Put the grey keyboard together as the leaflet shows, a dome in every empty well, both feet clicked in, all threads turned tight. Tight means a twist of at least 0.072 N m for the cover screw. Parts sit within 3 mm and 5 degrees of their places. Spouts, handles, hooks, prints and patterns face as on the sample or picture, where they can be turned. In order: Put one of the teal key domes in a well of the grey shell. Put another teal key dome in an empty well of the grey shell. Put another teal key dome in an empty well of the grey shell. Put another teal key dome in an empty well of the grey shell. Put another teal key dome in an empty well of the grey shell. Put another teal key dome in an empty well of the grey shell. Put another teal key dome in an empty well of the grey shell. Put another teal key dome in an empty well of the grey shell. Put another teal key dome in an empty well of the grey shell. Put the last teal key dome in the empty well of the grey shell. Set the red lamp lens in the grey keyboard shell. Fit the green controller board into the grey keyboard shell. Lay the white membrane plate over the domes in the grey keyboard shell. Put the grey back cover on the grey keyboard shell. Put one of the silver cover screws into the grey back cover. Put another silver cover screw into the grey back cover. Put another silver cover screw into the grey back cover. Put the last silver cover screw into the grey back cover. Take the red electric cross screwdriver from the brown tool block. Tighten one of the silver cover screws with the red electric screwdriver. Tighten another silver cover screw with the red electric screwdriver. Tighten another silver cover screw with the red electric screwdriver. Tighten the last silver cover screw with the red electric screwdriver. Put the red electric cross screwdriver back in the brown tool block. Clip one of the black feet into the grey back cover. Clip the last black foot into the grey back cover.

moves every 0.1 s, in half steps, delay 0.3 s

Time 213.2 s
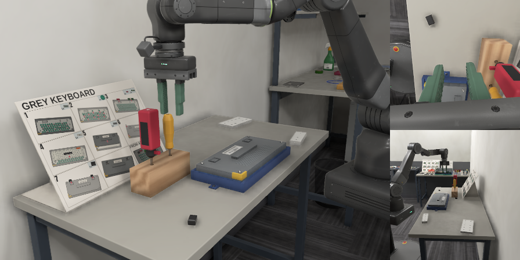C516 R488553452500600501409500541030e577483476

R520600472498486500500
R514604480498486500500
R510608486500486500500
R508606492500488500500
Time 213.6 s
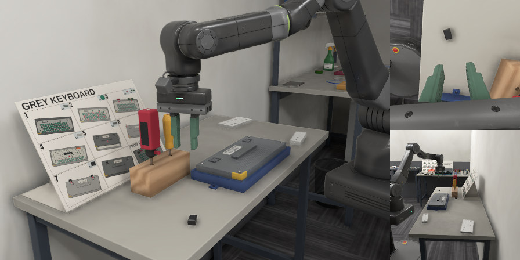C516 R496571440500600500405500531030e579484470

R506602496498490502500
R502582498498492502500
R502558500500494500500
R502530502
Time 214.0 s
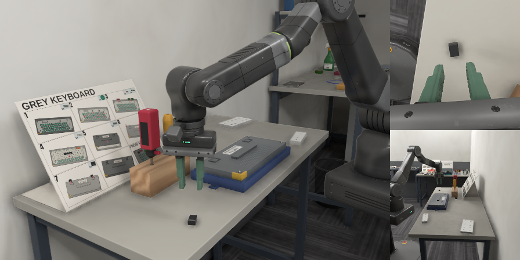C516 R498594437500600500402500522030e574491465

hold
hold
hold
hold
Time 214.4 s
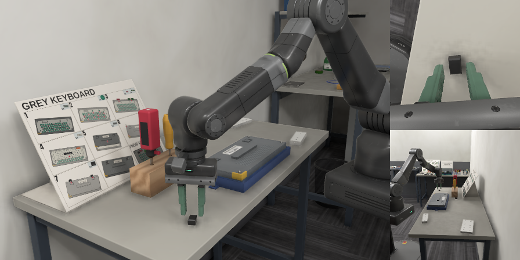C516 R498608436500600500402500517030e570496462

hold
R500498502
hold
R500498502
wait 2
R502504500
R502508500
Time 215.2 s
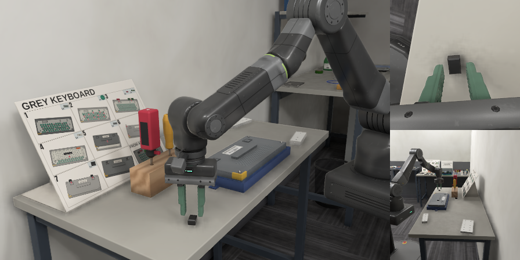C516 R498608437500600500402500518030e570496462

R502514500
R502516500
R502512500
hold
hold
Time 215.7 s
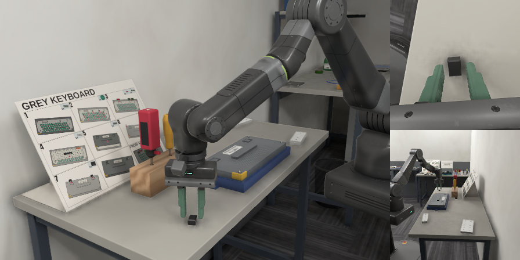C516 R498609436500600500402500518030e569497462

R502498502500498500470
hold
hold
hold
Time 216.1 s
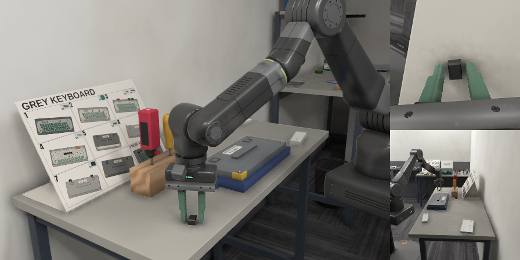C516 R498611436500600500402500517030e569498462

hold
hold
hold
hold
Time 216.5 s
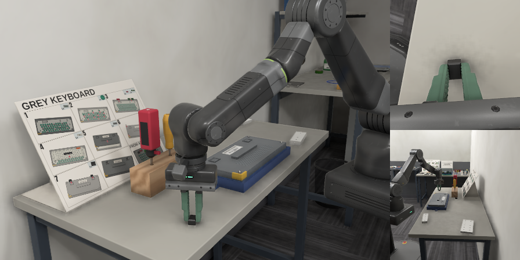C516 R498611436500600500401500517017e569498462

R500490502
R500478504
R504458510500504500500
R508444524500508500500
R513442550500512500500
R517450574500514500500
R521464590500516500500
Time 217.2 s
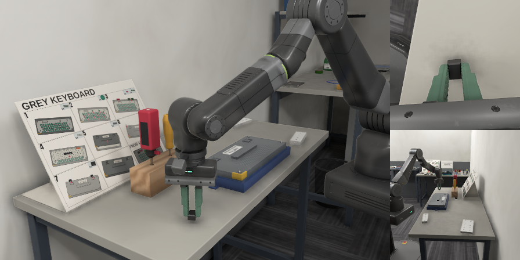C516 R498607437500600500402500518017e570495463

R523476598500516500500
R523486600500518500500
R523490600500518500500
R523496598500518500500
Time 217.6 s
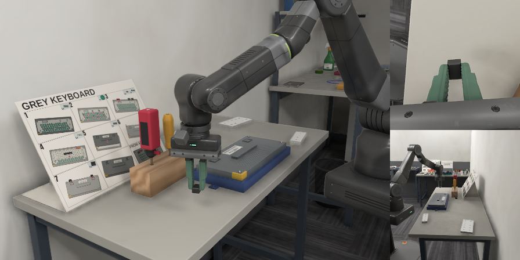C516 R501596451500600500404500527017e576486472

R525498600502518500500
R523500600502516500500
R525500600500516500500
R523502598500516500500
